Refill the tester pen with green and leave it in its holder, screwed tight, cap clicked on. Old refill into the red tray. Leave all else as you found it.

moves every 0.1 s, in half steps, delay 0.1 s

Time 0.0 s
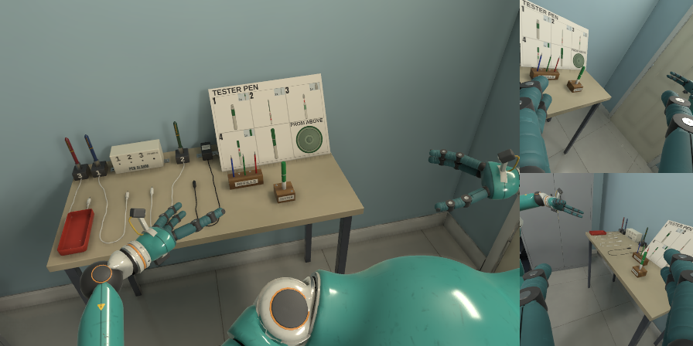C539 R593640410404512525523484596126t500425646i512574647m488574647e686693371 L458646397563507578572456446126t500575645i512426647m488426647e444662283

hold
E510500
E531500
E552500
E559500
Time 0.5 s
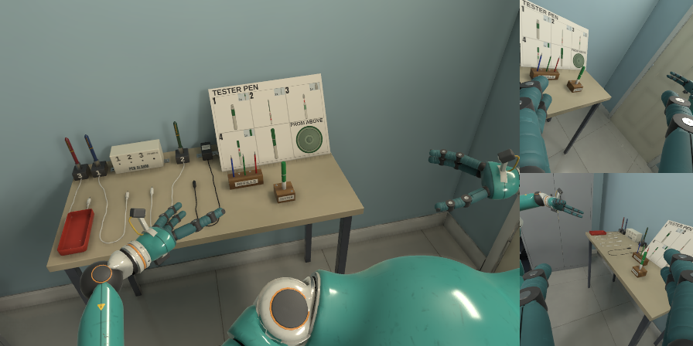C539 R593640410404513525523484596126t500425646i512574647m488574647e686693371 L458646397563507578572456446126t500575645i512426647m488426647e444662283

E544500
hold
hold
hold
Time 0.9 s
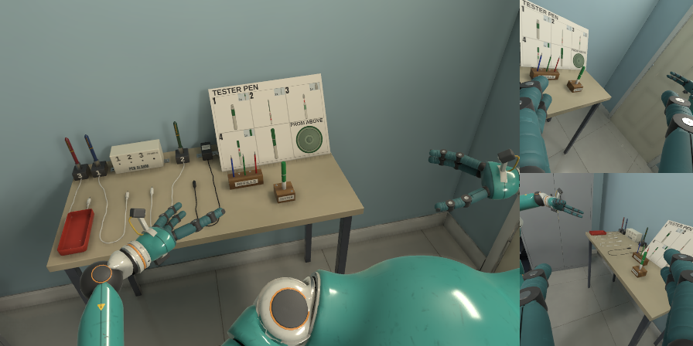C539 R593640410404513525523484596126t500425646i512574647m488574647e686693371 L458646397563507578572456446126t500575645i512426647m488426647e444662283

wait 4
R499498502502500501500
R499496508506502502500
R500490517509504503500e502496501
R501484528516508503500e504492501
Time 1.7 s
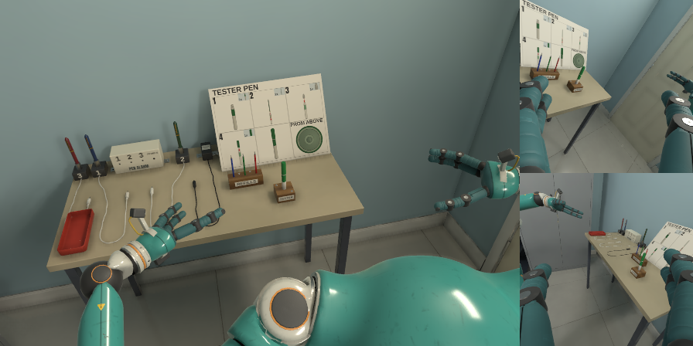C539 R592639411404511526524481595126t500425646i512574647m488574647e686693372 L458646397563507578572456446126t500575645i512426647m488426647e444662283

R502478537522510503500e502492505
R505474546530512506500e502492505
R507470553536516506500e504490506
R509464560541520504500e504488508
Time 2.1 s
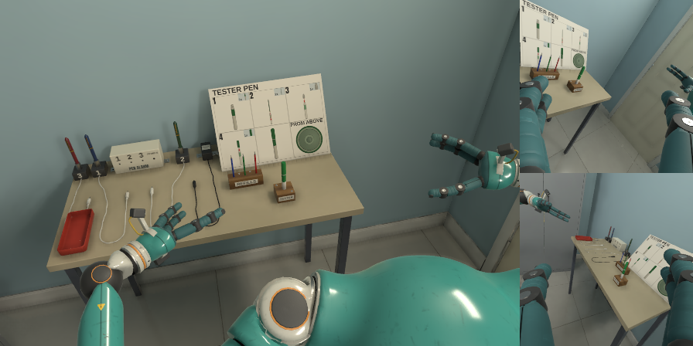C539 R594633422407500537534462586126t500425646i512574647m488574647e686691373 L458646397563507578572456446126t500575645i512426647m488426647e444662283

R513458566548524502500e503486510
R516456569554526502500e504486508
R521454569560530497500e506486508
R524452565565534495500e506482508
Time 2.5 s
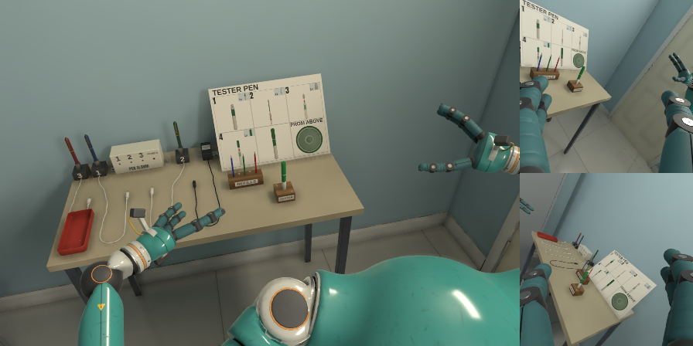C539 R598623437416482551548432555126t500425646i512574647m488574647e687688376 L458646397563507578572456446126t500575645i512426647m488426647e444662283

R527452562571538491500e506482508
R529450557577540486500e506480508
R529450550583544480500e503478510
R527452539587548475500e503478510
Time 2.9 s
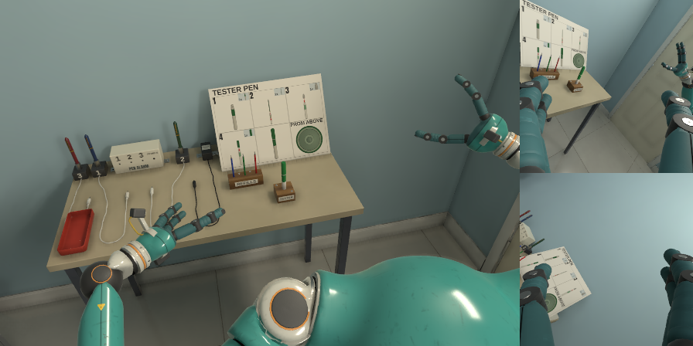C539 R603613449427462557548412502126t500425646i512574647m488574647e688683378 L458646397563507578572456446126t500575645i512426647m488426647e444662283

R523458525591550470500e503480510
R515464512595552465500e503480510
R509470499598554460500
R498480487600554456500
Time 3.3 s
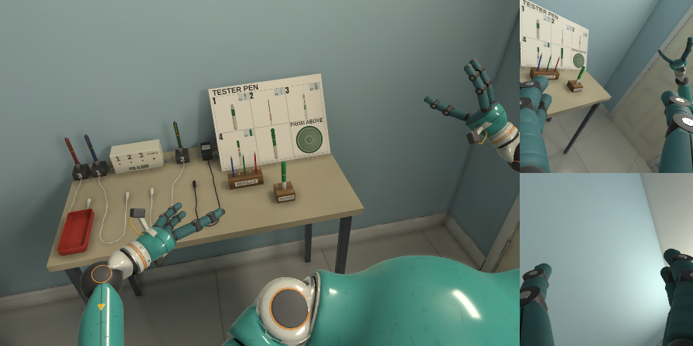C539 R608603453435441548512430430126t500425646i512574647m488574647e689677379 L458646397563507578572456446126t500575645i512426647m488426647e444662283

R489492482598554454500e503478510
R483500477601552452500e506472508
R479512474602550450500e507470504
R475522474602550449500e505470504
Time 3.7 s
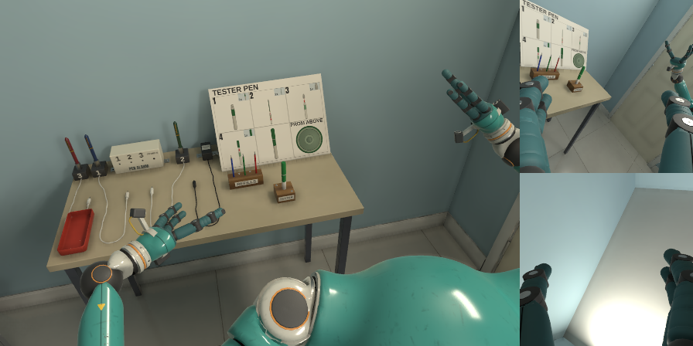C539 R605602448428437527463502407126t500425646i512574647m488574647e690671381 L458646397563507578572456446126t500575645i512426647m488426647e444662283

R476532479602546450500e505472504
R476540483602542450500e506470502
R479548488599538452500e506470500
R483552494597534451500e504474501
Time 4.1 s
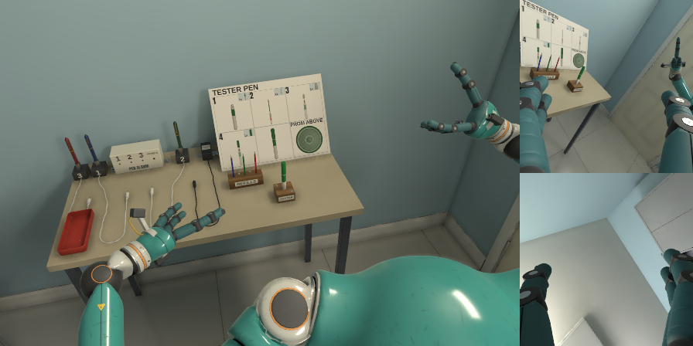C539 R598611443410457510456583465126t500425646i512574647m488574647e692665381 L458646397563507578572456446126t500575645i512426647m488426647e444662283

R489558501595528450500e504474499
R496560507593522452500e504472499
R502562511588516454500e504474499
R509564516581512454500e506474496
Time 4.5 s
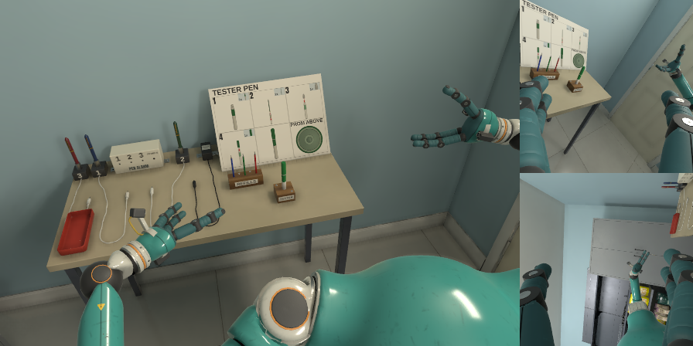C539 R597624444402483507486595528126t500425646i512574647m488574647e692660381 L458646397563507578572456446126t500575645i512426647m488426647e444662283

R516562520577508455500e503478499
R522558522571504455500e503480497
R526556522564502456500e503480497
R529552521557498458500e504482495
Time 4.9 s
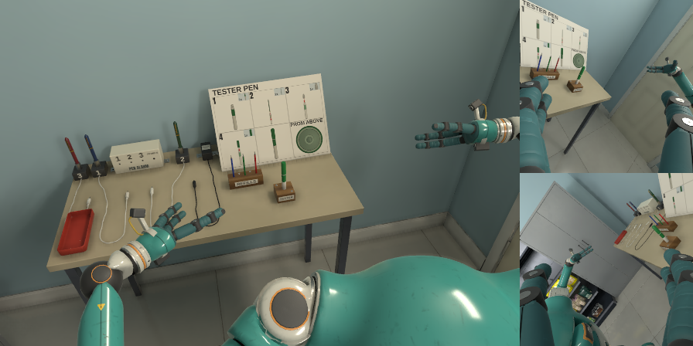C539 R601638448402514511517564575126t500425646i512574647m488574647e693656381 L458646397563507578572456446126t500575645i512426647m488426647e444662283

R531546521552496461500e504484495
R533540522544496464500e501486498
R533536520536496468500e501488498
R530528517531494472500e501488498
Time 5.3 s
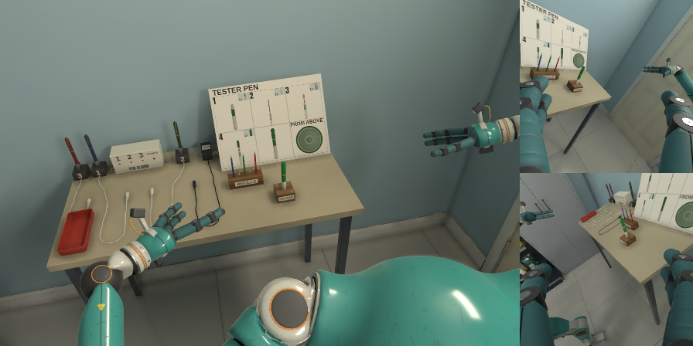C539 R608648453409536518528525593126t500425646i512574647m488574647e693653380 L458646397563507578572456446126t500575645i512426647m488426647e444662283

R525526513526494475500
R521516512520496479500
R516514508513498486500
R511508506510498491500
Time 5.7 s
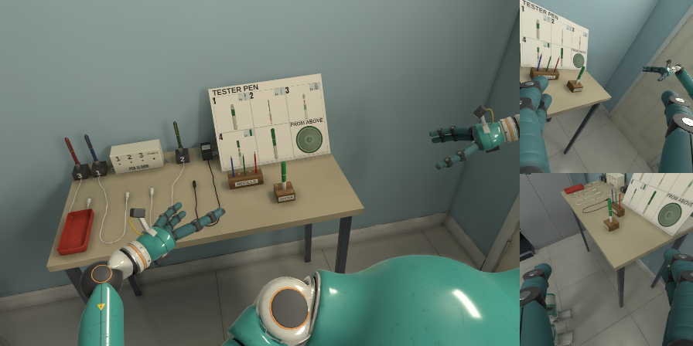C539 R614654456415548522527504596126t500425646i512574647m488574647e694651380 L458646397563507578572456446126t500575645i512426647m488426647e444662283

R506504502
hold
hold
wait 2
L503500503500502500500
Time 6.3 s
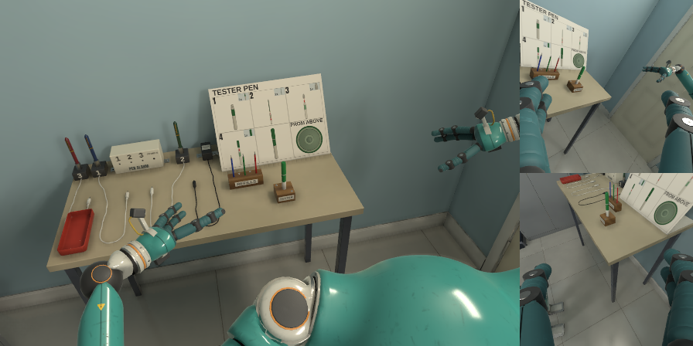C539 R615654456416550523527500596126t500425646i512574647m488574647e694651380 L458646397563507578572456446126t500575645i512426647m488426647e444662283

L508500507501506498500
L513500513503510499500
L516500516503512499500
L519500519503516499500
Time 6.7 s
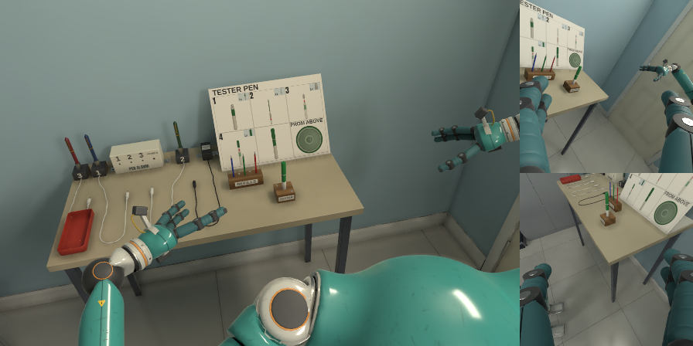C539 R615654456416550523527500596126t500425646i512574647m488574647e694651380 L460646399567506574568456442126t500575645i512426647m488426647e440663287

L524500521504518499500
L529498525504522499500
L535496527504524501500
L541494529506526502500
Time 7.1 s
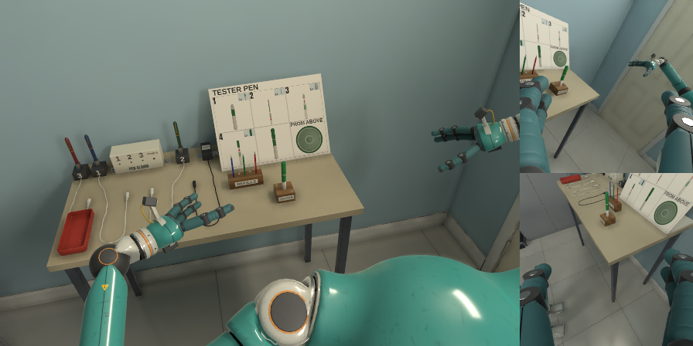C539 R615654456416550523527500596126t500425646i512574647m488574647e694651380 L466645404577504563558457431126t500575645i512426647m488426647e433665298

L545492528506528502500
L549492530507532504500
L553492529506532506500
L557488530506534506500e470492593
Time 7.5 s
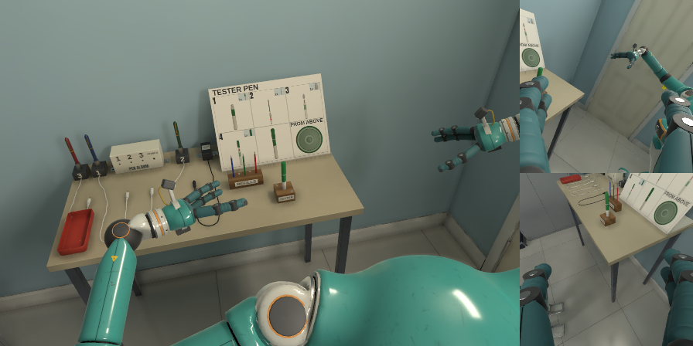C539 R615654456417550523527500596126t500425646i512574647m488574647e694651380 L477644410590503544542462417126t500575645i512426647m488426647e425664314

L559488531508534509500e474490599
L560492529507530511500e482486595
R500500500 L556498528504526512500e488482585
L549502530504520512500e493484576
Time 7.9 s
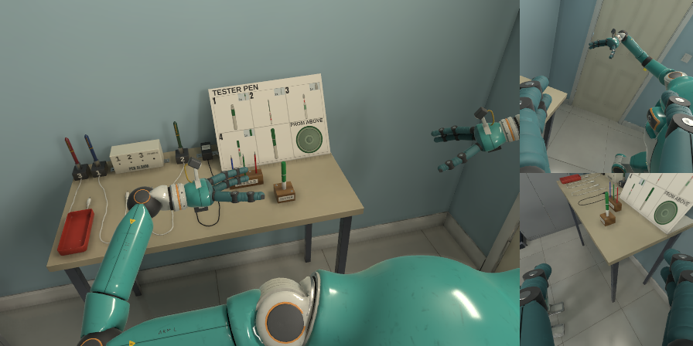C539 R615654456417550523527500596126t500425646i512574647m488574647e694651380 L490642416597509521523469408126t500575645i512426647m488426647e421661335

Re501496498 L542508531502512511500e498492567
L538512532501508511500e501500558
L533516534501504511500e503504552
L532522536499500510500e506508551
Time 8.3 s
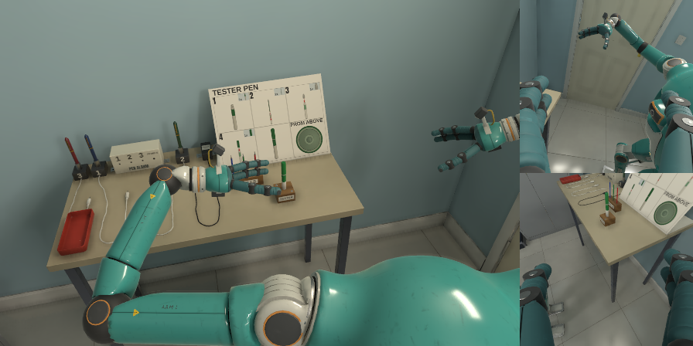C539 R615654456417550523527500596126t500425646i512574647m488574647e694651380 L499644422598517512516472405126t500575645i512426647m488426647e421660349

L534522537499498510500e508510551
L534522537499498510500e508510549
L536520538499498508500e510506550
L539520539499496508500e512506551
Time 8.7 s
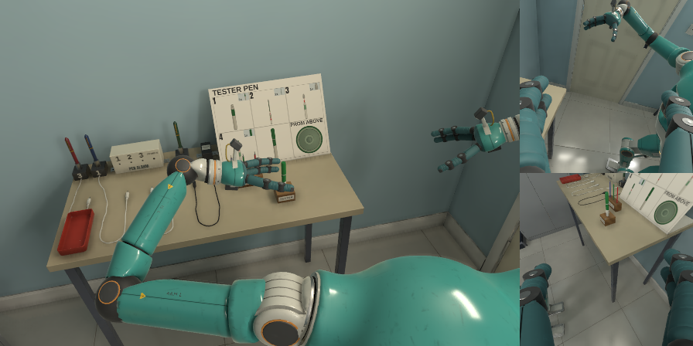C539 R615655456417550523527500596126t500425646i512574647m488574647e694651380 L508650432596526512519473406126t500575645i512426647m488426647e423662360

L542520538499496508500e513506549
L545518536501496509500e515508549
L545514535501498509500e517504550
L546512531502498507500e517500548
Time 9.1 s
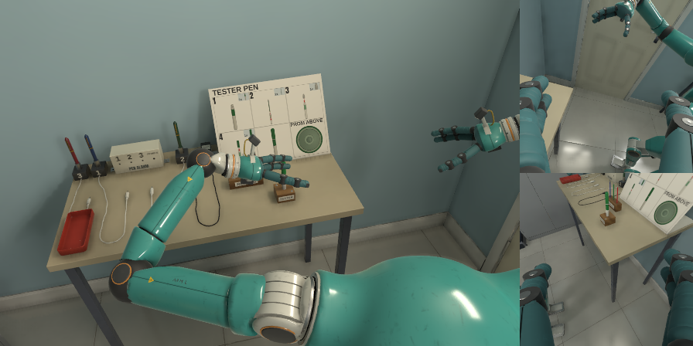C539 R615654456417550523527500596126t500425646i512574647m488574647e694651380 L516654439594531514523474406126t500575645i512426647m488426647e427663372

L549510530504498508500e519496549
L550508528503498510500e518492546
L548504527505498510500e519486544
L547504523505498510500e518486540
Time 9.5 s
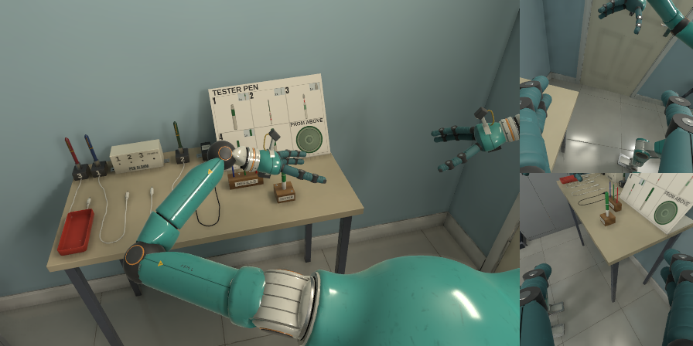C539 R615655456417550523527500596126t500425646i512574647m488574647e694651380 L528656446591538516526479406126t500575645i512426647m488426647e431661383

L546502520506498508500e519482538
L542500519508498509500e519480536
L541498516508498509500e520480534
L540496514508498507500e517478529
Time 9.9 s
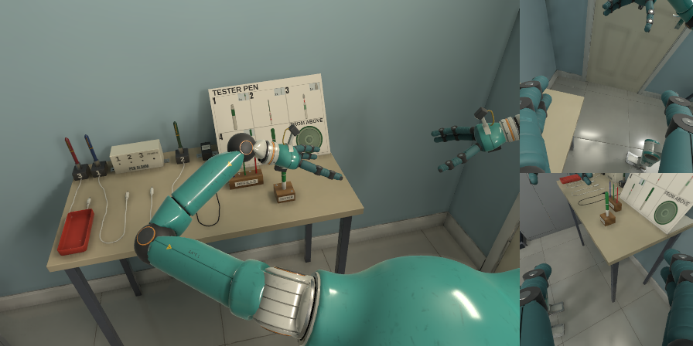C539 R615655456417550523527500596126t500425646i512574647m488574647e694651380 L537656450588543519528485405126t500575645i512426647m488426647e436657391

L536498512508498507500e516480527
L530498510508500509500e515480524
L528496510506500506500e516476522
L526494509506498506500e511478517
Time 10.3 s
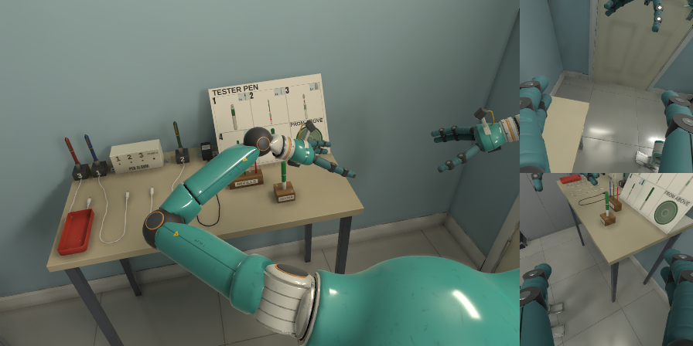C539 R615655456416550523527500596126t500425646i512574647m488574647e694651380 L545656453585547522529493405126t500575645i512426647m488426647e439653397

L521496507506498506500e512480515
L519496507507500504500e511480512
L515496505505500504500
L513496505
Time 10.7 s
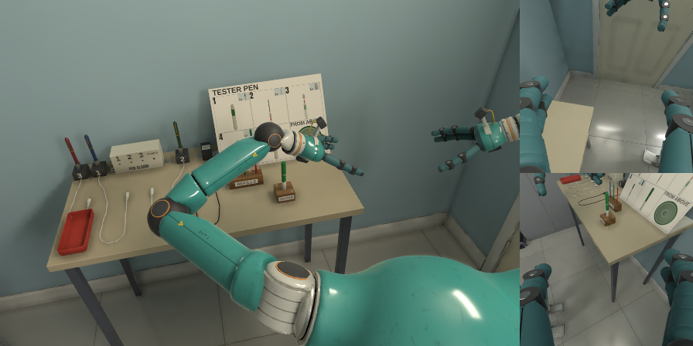C539 R615655456416550523527500596126t500425646i512574647m488574647e694651380 L549655454583549525530498405126t500575645i512426647m488426647e442649400

L509498503503500503500
L506498502
Le500492500
hold
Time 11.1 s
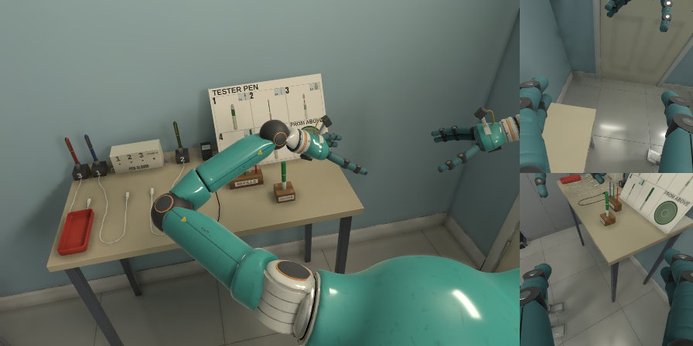C539 R615655456416550523527500596126t500425646i512574647m488574647e694651380 L551655455583550526530500405126t500575645i512426647m488426647e443648401

L500500500
hold
hold
R484510505t500505500i500495500m500495500 L518510504t500495500i500505500m500505500
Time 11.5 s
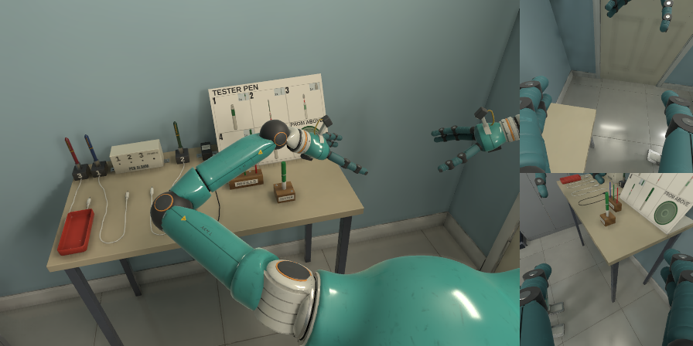C539 R615655456417550523527500596126t500425646i512574647m488574647e694651380 L551655455583550526530500405126t500575645i512426647m488426647e443647401

R470518509t500512500i500488500m500488500 L531518509501498498500t500488500i500512500m500512500
R477514507t500511500i500489500m500489500 L521514507t500488500i500512500m500512500
Rt500510499i500490499m500489499 L506504502500500500500t500490500i500511500m500511500
Rt500507500i500489500m500489500 Lt500493500i500511500m500511500
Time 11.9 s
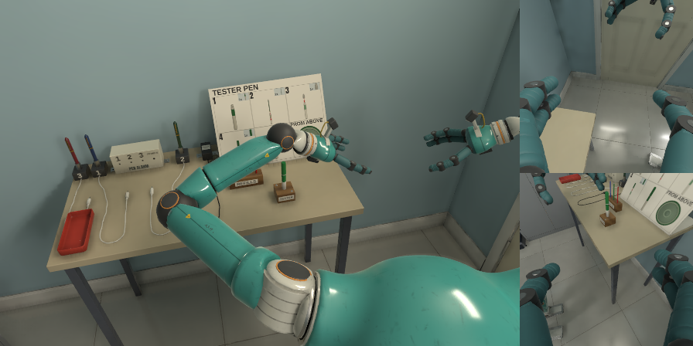C539 R611657457416550523527500596103t500439646i512559647m488559647e692652382 L555657456583550526530500405103t500561646i512441647m488441647e445649403

Rt500506500i500489500m500489500 Lt500495500i500511500m500511500
Rt500505500i500488500m500488500 Lt500495500i500511500m500511500
Rt500506500i500489500m500489500 Lt500494500i500511500m500511500
Rt500507500i500489500m500489500 Lt500492500i500511500m500511500 B502503502
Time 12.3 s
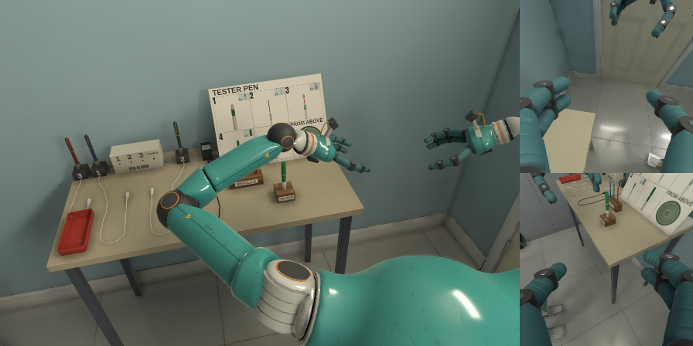C539 R611657457416550523527500596082t500446646i512545647m488545647e692652382 L555657456583550526531500405082t500554646i512455647m488455647e445649404

Rt500508500i500488500m500488500 Lt500492500i500511500m500511500 B505509506
Rt500509500i500488500m500488500 Lt500491500i500512500m500512500 B508515511
Rt500509500i500495500m500495500 Lt500491500i500510500m500510500 B510521514
Rt500509500i500495500m500495500 Lt500491500i500505500m500505500 B513526517
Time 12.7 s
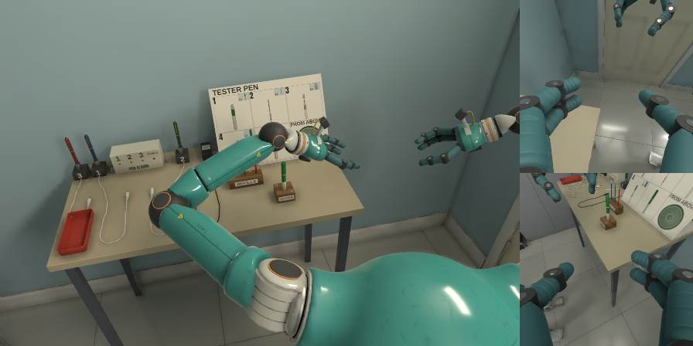C539 R601657462416550521524500597062t500455646i512534647m488534647e685652389 L545657459582550529533500406061t500545646i512466647m488466647e437649403

Rt500509500i500496500m500496500 Lt500491500i500503500m500503500 B515530520
Rt500503500i500499500m500499500 Lt500497500 B516532523
Rt500510498i500490498m500491498 Lt500491498i500509498m500509498 B517534524
Rt500503500i500499500m500499500 Lt500496500i500501500m500501500 B517535524
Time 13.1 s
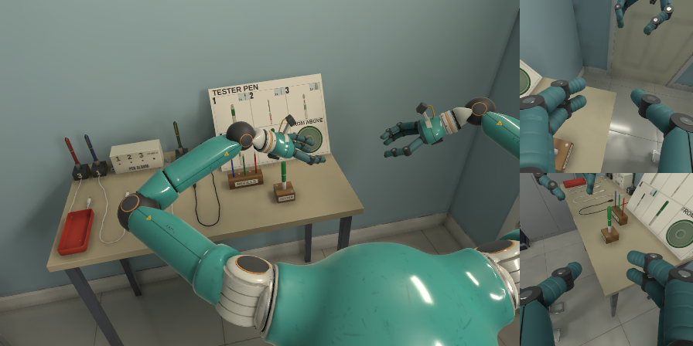C539 R578657472415550515517500599050t500464646i512531647m488530647e666652405 L522657465580550534540500408049t500537646i512470647m488470647e418649402

Rt500505500 Lt500497500i500500499m500500499 B517535524
L500500500t500498500i500497500m500497500 B517533523
Ri500501500 Li500498500m500498500 B515529521
B513526518
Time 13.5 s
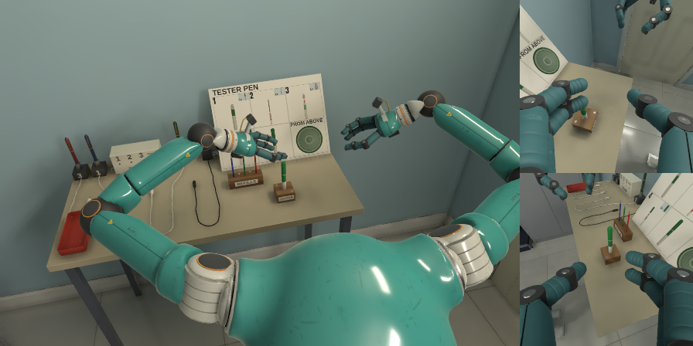C539 R552657480414550509510500599045t500468646i512530647m488530647e646652420 L498657470577550540546500411045t500532645i512470646m488470646e399649400

B511522515
B508516511
B505510507
B502504503
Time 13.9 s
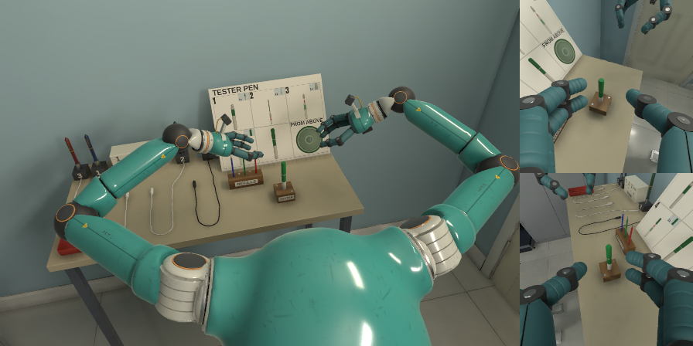C539 R539657484414550505506500600045t500468646i512530647m488530647e635652427 L485657472576550543549500413045t500532645i512470646m488470646e389649398

hold
hold
hold
hold
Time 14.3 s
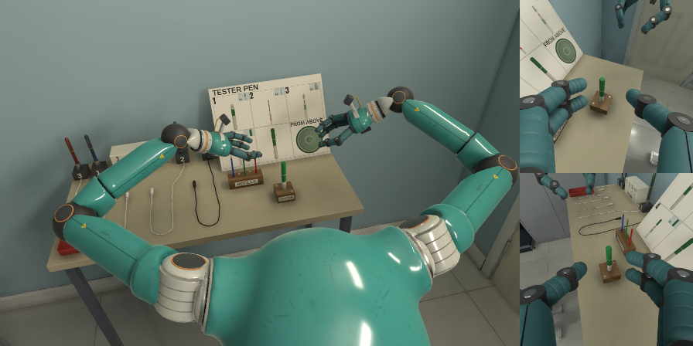C539 R539657484414550506506500600045t500468646i512530647m488530647e635652427 L485657471576550543549500413045t500532645i512470646m488470646e389649397

R486526501501500514500 L511546509508500486500
R474550501501500529500 L526590515515500474500
R469562500501500533500 L528610516517500468500
R472556500502500532500 L523606516518500466500
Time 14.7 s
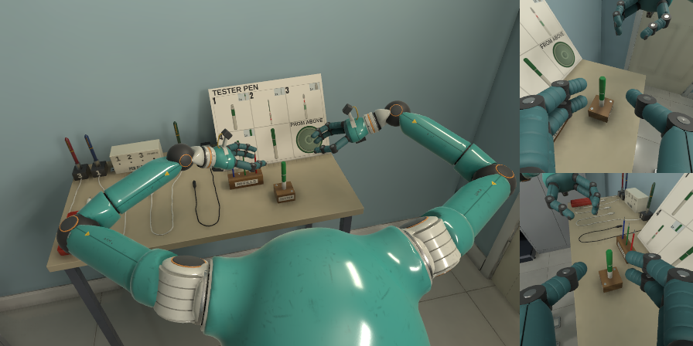C539 R535665484406535506506500600045t500468646i512530647m488530647e635663425 L490672474582533546549500413045t500532645i512470646m488470646e388664396

R475556499502500532500 L523604516517498468500
R478554498501500533500 L526596518516498472500
R478552501500500531500 L535582523512498479500
R474550501501500526500 L540566526508498486500
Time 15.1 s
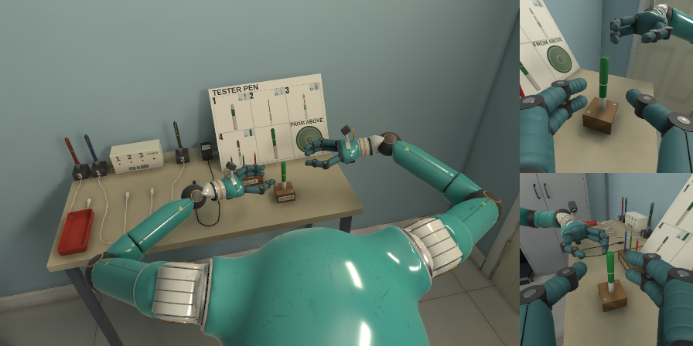C539 R529677484401512506506501600045t500468646i512530647m488530647e631683422 L497693478587510548549499413045t500532645i512470646m488470646e399695391

R462542501503500518500e455578494 L528536516
R452536502503500511500 L510512503501500498500
R467520501500500504500
L498500499
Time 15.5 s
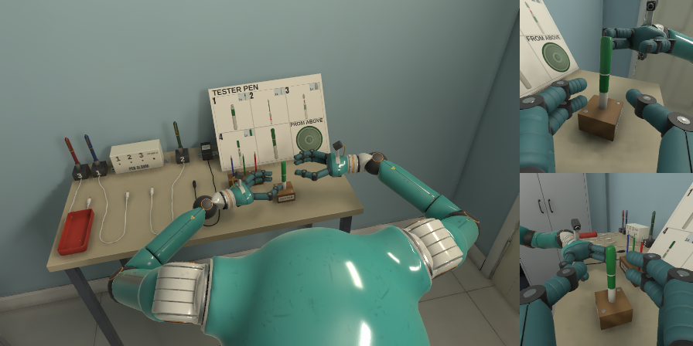C539 R521684485400502506506500600045t500468646i512530647m488530647e623696421 L500697480587507549549499413045t500532645i512470646m488470646e405702392

hold
hold
hold
hold
L518510513t500495500i500504500m500504500
